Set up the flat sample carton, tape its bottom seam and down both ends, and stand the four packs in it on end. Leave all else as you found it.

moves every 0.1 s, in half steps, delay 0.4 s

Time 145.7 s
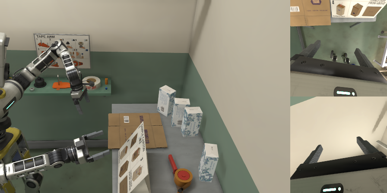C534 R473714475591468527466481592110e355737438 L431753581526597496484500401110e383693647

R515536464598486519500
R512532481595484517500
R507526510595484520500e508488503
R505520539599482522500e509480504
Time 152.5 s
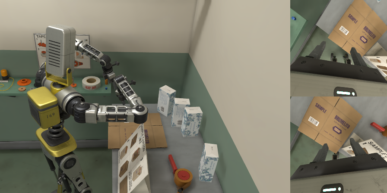C534 R490781621530594515582483445070e509737551 L467779675525596513547499412080e392703692

R438600498483472472500 L570604458504524495500e570576460
R436598499480474470500 L569600459502524494500e565578454
R435596496477476465500 L562590464501522496500
R436588494476478459500 L546570472501516496500
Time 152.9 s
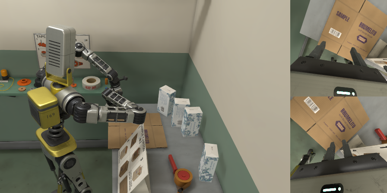C534 R478804621541590514588465467024e505748565 L482802666530595508530499405080e409718686

R438576496477482457500 L530546483501512496500
R450554497483486467500 L516520492
R465534496487492478500
R484518498493496490500 L502500501
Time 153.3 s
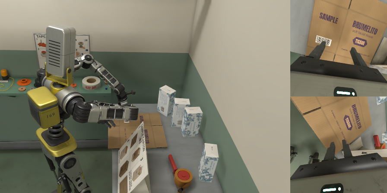C534 R464826620560579510580440492024e490763586 L495823658533594504514500401080e420735677

R496506499
R500500500500500500500
hold
hold
